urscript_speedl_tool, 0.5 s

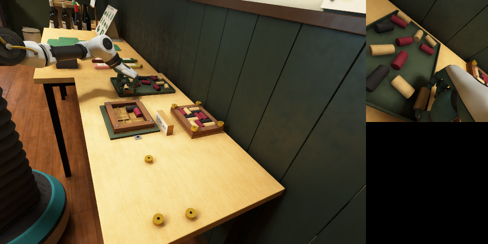R -196 401 851, 0 100 0, 92 0 40, 26, tips 15 18 124, 15 75 125, 6 44 69, -10 40 61, -21 39 55. Base. Camera 430, 8 53 84, 99 -15 0

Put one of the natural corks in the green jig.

speedl(in_tool([-0.007, 0.000, -0.057, 0.00, 0.00, -0.02]), a=5)
rq_move(225)
set_thumb([0.000, 0.000, 0.000])
set_index([0.000, 0.000, 0.000])
set_middle([0.000, 0.000, -0.009])
set_ring([0.000, 0.002, -0.007])
set_little([-0.001, 0.003, -0.006])
set_base([0.000, 0.000, 0.000])
